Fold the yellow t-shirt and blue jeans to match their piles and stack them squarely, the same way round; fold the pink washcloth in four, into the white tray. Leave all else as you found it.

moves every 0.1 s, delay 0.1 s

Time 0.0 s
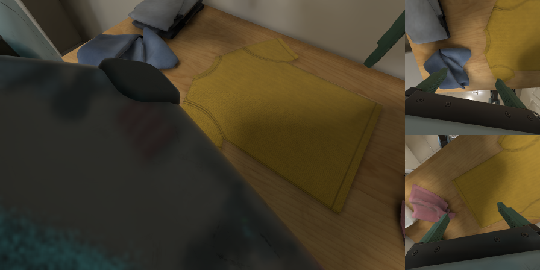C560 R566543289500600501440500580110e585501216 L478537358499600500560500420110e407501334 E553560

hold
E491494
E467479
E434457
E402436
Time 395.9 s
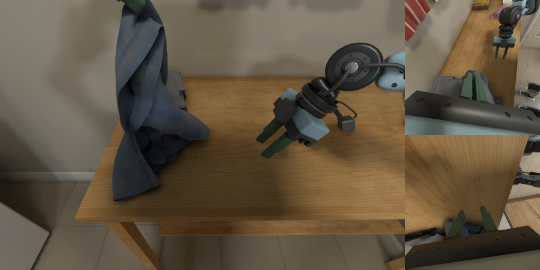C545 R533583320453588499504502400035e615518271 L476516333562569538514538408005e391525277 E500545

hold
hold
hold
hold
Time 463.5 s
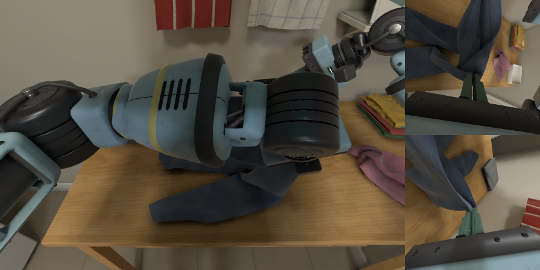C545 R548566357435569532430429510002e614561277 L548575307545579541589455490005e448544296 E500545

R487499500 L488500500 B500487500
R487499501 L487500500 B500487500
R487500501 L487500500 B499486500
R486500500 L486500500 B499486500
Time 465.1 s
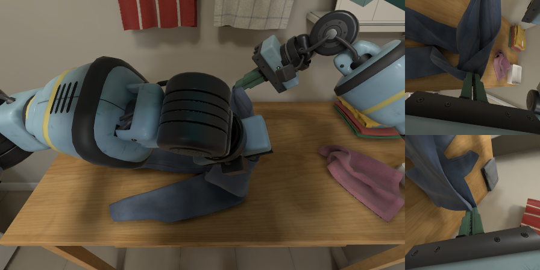C545 R521566357435568532430429510002e601561286 L521575307545579541589455490005e421547296 E500545

R483499500 L483500500e482500496 B500483501
R484500501 L483500499e483501496 B499483501
R483500500 L483500500e483501495 B499483500
R483501499500501500500 L483500499e483501495 B500483500
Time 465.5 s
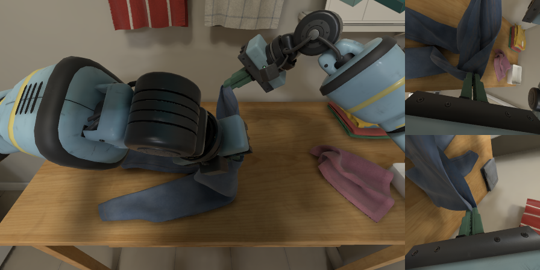C545 R514566357435569532430429510002e596560289 L513575306545579541589455490005e413546294 E500545

R483498500 L484499500 B500483500
R483501501 L484501500 B500483500
R484498501 L484499500 B500483500
R484500500 L484500500 B500484500
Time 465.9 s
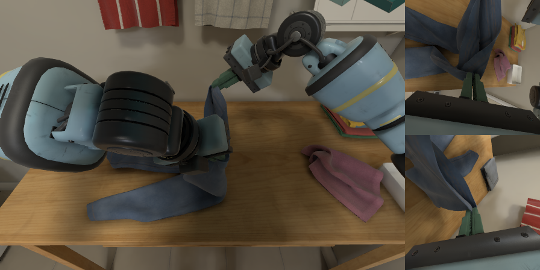C545 R506565357435568533431429510002e592560291 L506575306545579541589455490005e406547291 E500545

R484500500 L484500500 B500484500
R485500500 L484500500 B500484501
R485500500 L485500500 B500485501
R486500500 L486500500 B500485500
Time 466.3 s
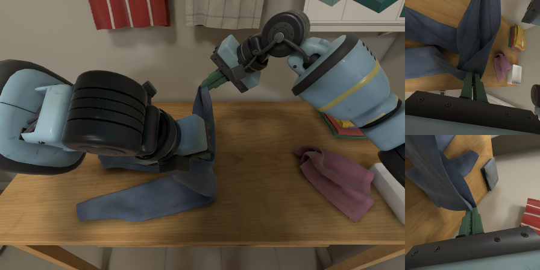C545 R499566357435568533431429510002e587560292 L499575306545579541589455490005e399547288 E500545

R485499500 L485500500 B500486500
R486500500 L486500500e486498492 B500486500
R487500500 L487500499e486497492 B500486500
R487499500 L487500500 B500487500
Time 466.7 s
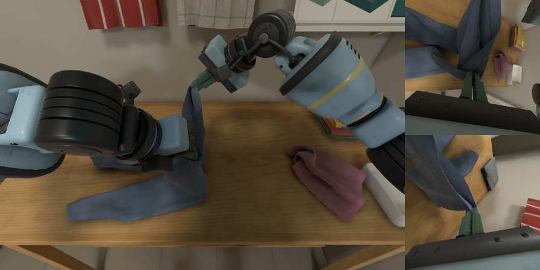C545 R493566357435568533430429510002e583559294 L493575306545579541589455490005e393547285 E500545

R488499500 L488500500 B499488500
R488500500 L488500500 B499488500
R489500500 L488500499 B500489500
R490500500 L490500499 B500490500
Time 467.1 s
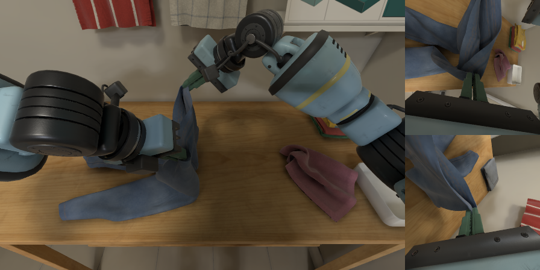C545 R488565357435568533431429510002e579558295 L488575306545579541589455490005e387548281 E500545

R490501501 L490500501 B500490500
R491500500 L491500500 B500490501
R492499500 L492500500 B500491501
R492499500 L493500500 B500492500
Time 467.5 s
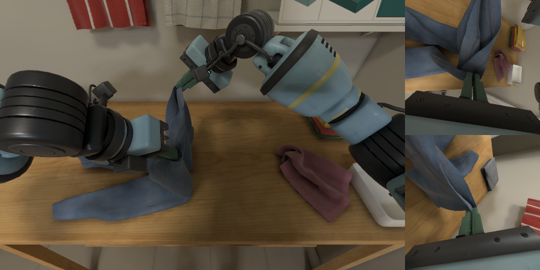C545 R484566357435568533431429510002e575558296 L484575306545579541589455490005e383548278 E500545

R492500500 L492500500 B500493500
R494500500 L493500499 B500494500
R495499500 L495500499 B500495500
R495499500 L496500500 B500495500
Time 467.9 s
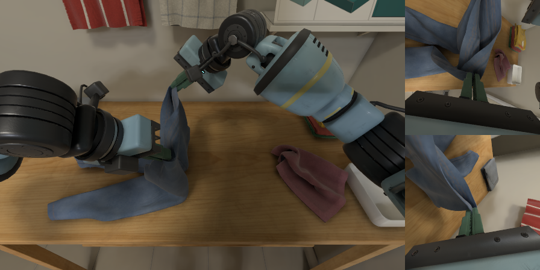C545 R481566357435568533431429510002e573557296 L480575306545579541589455490005e381548275 E500545

R496500501 L496500500 B500496500
R497500501 L497500500 B500497500
R498500500 L497500500 B500498500
R498500500 B500498500
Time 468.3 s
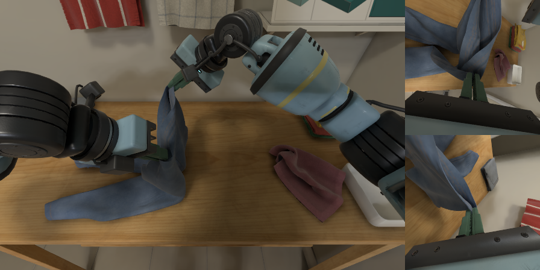C545 R479566357435568533431429510002e572557297 L479575306545579541589455490005e379548274 E500545

hold
hold
hold
hold
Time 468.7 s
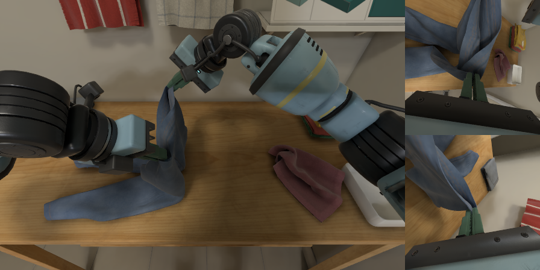C545 R479566357435568533431429510002e571557297 L479575306545579541589455490005e379548274 E500545

hold
hold
hold
R506503500 L505503500
R512507500 L511506500500500501500
